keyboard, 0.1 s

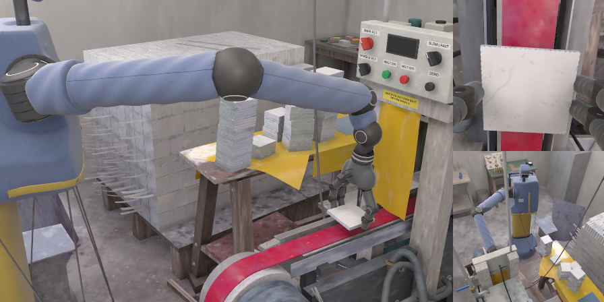R 367 759 1322, -6 99 9, -51 -11 85, 94, tips 0 -60 177, 15 57 178, -15 57 178. Base. Camera 1655, 0 39 92, 100 1 0

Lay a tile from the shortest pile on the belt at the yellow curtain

> d1 f8 x15
